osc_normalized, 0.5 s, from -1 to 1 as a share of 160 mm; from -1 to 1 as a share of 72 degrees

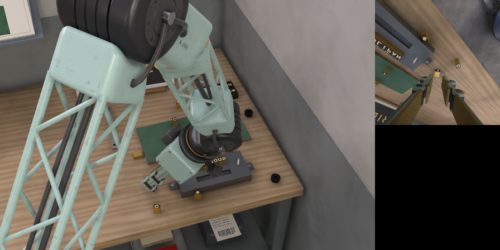R 655 217 56, -2 55 -84, -100 -4 0, 27. Base. Camera 30 -366 1077, 57 43 -70, 59 -81 -1

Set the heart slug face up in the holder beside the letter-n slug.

[0.003, -0.020, -0.028, 0.133, 0.004, -0.001, 0.69, 0.000, 0.000, 0.000]
